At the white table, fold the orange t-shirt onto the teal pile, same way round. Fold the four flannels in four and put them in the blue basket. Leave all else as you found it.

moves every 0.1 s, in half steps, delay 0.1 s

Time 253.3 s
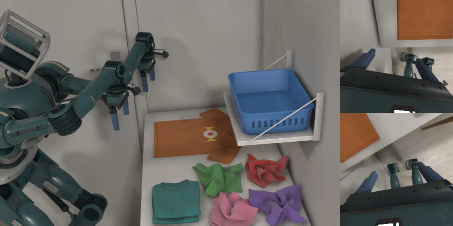C529 R437722642500600500476500403110e402679577 L460726729500600500477500403110e425704671

hold
E491497
E467489
E433477
E399466
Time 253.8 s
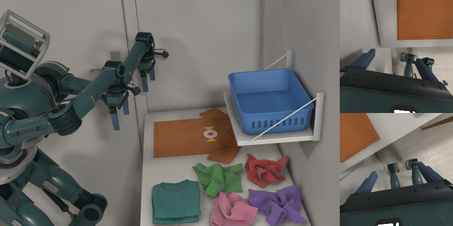C529 R437722642500600500476500403110e402679577 L460726729500600500477500403110e425704671

E375458
E365455
E371456
E391463
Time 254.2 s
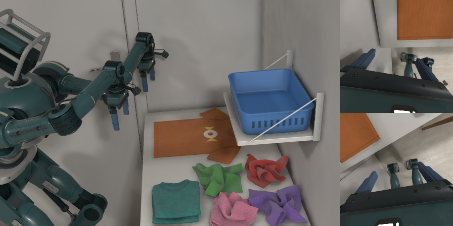C529 R437722642500600500476500403110e402679577 L460726729500600500477500403110e425704671

E426475
hold
hold
hold
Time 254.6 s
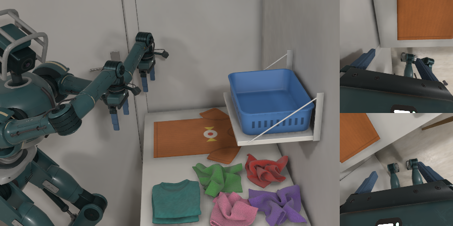C529 R437722642500600500476500403110e402679577 L460726729500600500477500403110e425704671

hold
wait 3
B502498500
B508493500
B517485500
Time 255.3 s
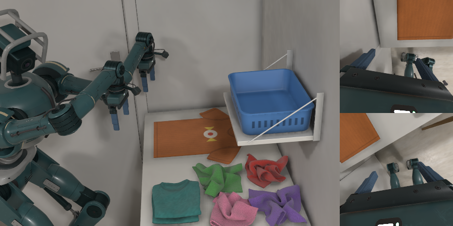C529 R437722641500600500476500403110e403679575 L460726728500600499477499403110e426704670

B525477500
B531472500
B535468500
B537466500
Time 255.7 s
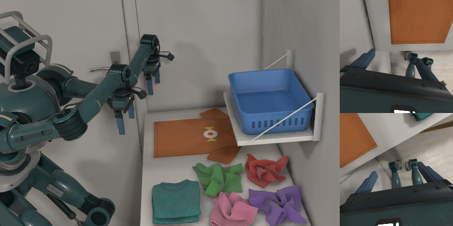C529 R445722629500600500476500403110e412679562 L468726716500600499477500403110e435704657

B538466501
B535469501
B531472500
B526477500
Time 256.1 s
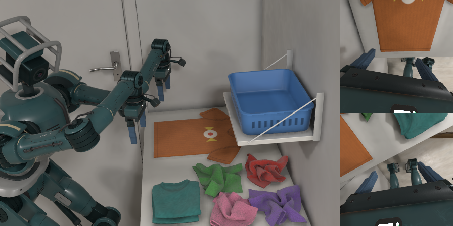C529 R457722613500600500476500403110e424679546 L480726700500600500477500403110e446704640

B519483500
B510491500
hold
hold
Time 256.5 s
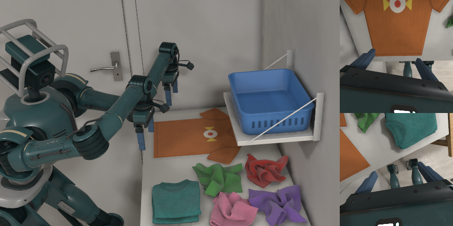C529 R462723605500600500476500403110e428680540 L486726692500600500477500403110e450704634

hold
hold
hold
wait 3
R500502500e502496499 L500502500e499496498
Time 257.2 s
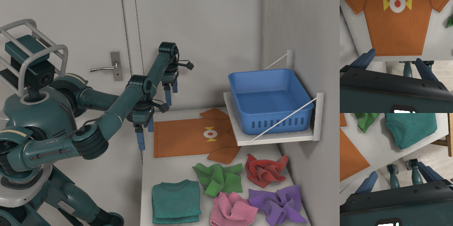C529 R462722605500600500476500403110e428679540 L485726692500600500477500403110e450704635

Re503492498 Le498492497
Re502490496 Le496492495
Re502488496 Le498496497
Re502484496 Le499498498
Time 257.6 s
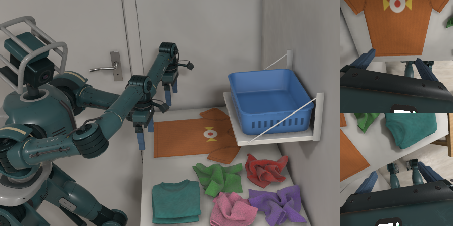C529 R462723605500600500476500403110e428678539 L485727692500600499477500403110e450703634

Re503482495 Le497498500
Re505480496 Le497498500
Re505480496 Le496498501
Re505480496 Le496498501
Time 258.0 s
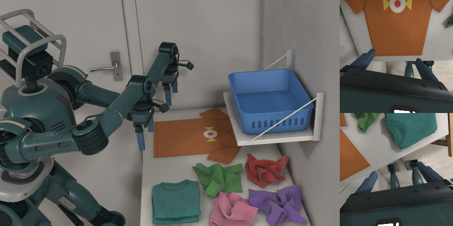C529 R462723605500600500476500403110e429673538 L485727692500600500477500403110e449702634

Re505480496 Le494498502
Re505478496 Le493496501
Re503478498 Le491494502
Re503478498 Le491492502
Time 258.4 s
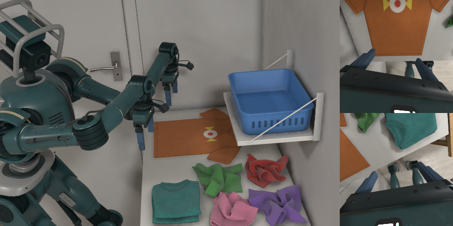C529 R462723605500600500476500403110e430669538 L485727692500600500477500403110e448701635

Re503478498 Le491490502
Re503478498 Le490488500
Re503480500 Le490490500
R500498500e503484500 Le491492502
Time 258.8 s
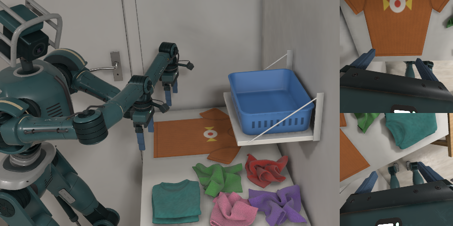C529 R462723605500600500477500403110e430664537 L485727692500600499477500403110e446699635

Re502488499 L500498500e494494502
Re500490500 Le496494501
hold
hold
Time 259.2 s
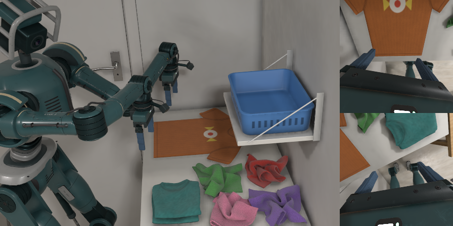C529 R462723605500600500476500403110e431662537 L485726692500600500477500403110e445698635

hold
hold
R500496500e500494500 L500496500e498496501
R500486500e500484500 L500486500e498486501
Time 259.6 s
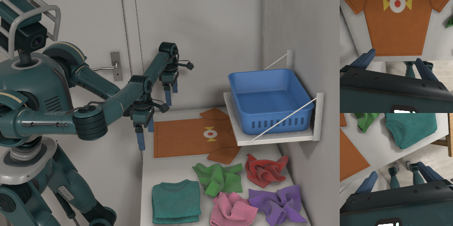C529 R462722605500600500477500403110e431662537 L485726692500600500477500403110e445698635

R500470500e500470500 L500472500e500470500
R500456500e500460500 L500456500e502458499
R500444500e500452500 L500444500e503452500
R500450500e500454500 L498448501e501454502
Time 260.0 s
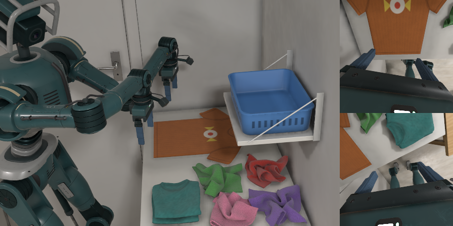C529 R462714605500600500477500403110e431654537 L485718692500600499477500403110e445690635

R500456500e500454500 L498456501e500456500
R500460500e500456500 L500460500e499456498
R500468500e500462500 L502468499e496462498
R500484500 Le497478500
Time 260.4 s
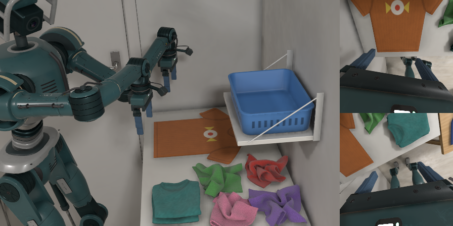C529 R462705605500600500476500403110e431645537 L485709692500600500477500403110e445681635

L500498500
hold
hold
hold
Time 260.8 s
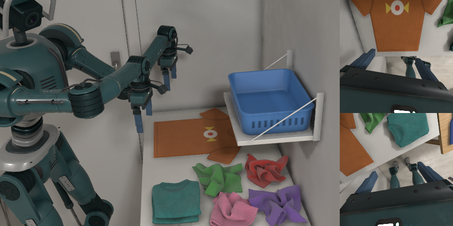C529 R462705605500600500477500403110e431645537 L485709692500600499477499403110e445680635

hold
L498500501
L498500507504502502500
L493500513509504505500
L489502522513506507500
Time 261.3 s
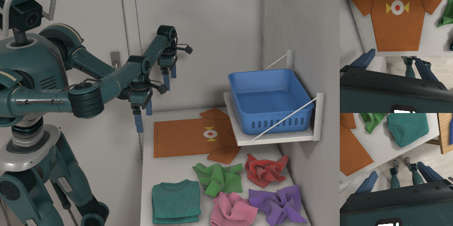C529 R462705605500600500477500403110e431645537 L485709693499600501476501403110e444681635

L485502530516506510500
L483500537521508514500
L479498545527510517500
L474494551529514520500
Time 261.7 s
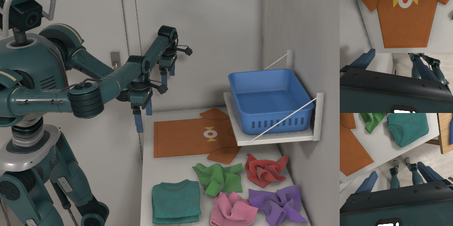C529 R462705605500600500477500403110e431645537 L481709701490598517469513406110e444685637

L474488557533516525500e496520511
L471482559536518530500
L469472563540520534500
L468464566543520538500
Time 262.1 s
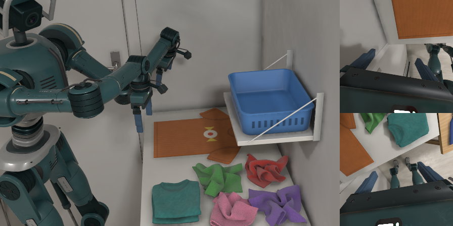C529 R462705605500600500477500403110e431645537 L475706713474586543454528416110e442690640

L470452562545522543500
L472440558547522549500
L477426551549522555500
L485414542553522563500
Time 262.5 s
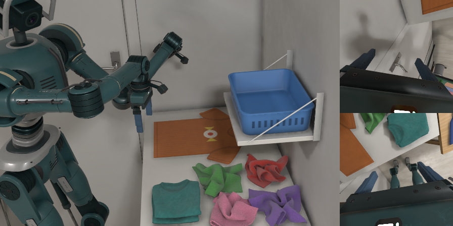C529 R462705605500600500477500403110e431645537 L470696724460560569434533433110e439698645

L492404529555520569500
L503394510557516575500
L517390486558512579500
L533390461563510585500
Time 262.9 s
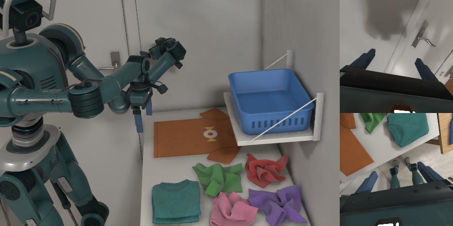C529 R462705605500600500477500403110e431645537 L469675729454507588413516453110e434707650

L547396434565504589500
L560412406568498589500
L572430376575492591500
L586456347584488592500
